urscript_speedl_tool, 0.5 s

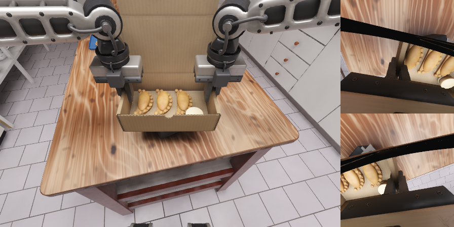R 116 330 322, 0 100 0, 100 0 1, 9. L -124 330 320, 0 100 0, 100 0 1, 9. Base. Head 0 52. Camera 472, 0 78 62, 100 0 0

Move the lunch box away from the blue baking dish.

speedl(in_tool([0.000, 0.000, 0.000, 0.00, 0.00, 0.00]), a=5) # right
rq_move(255) # right
speedl(in_tool([0.001, -0.001, 0.000, 0.00, 0.00, 0.00]), a=5) # left
rq_move(254) # left
set_base([0.000, 0.000, 0.576])
set_head([0.00, 0.00])
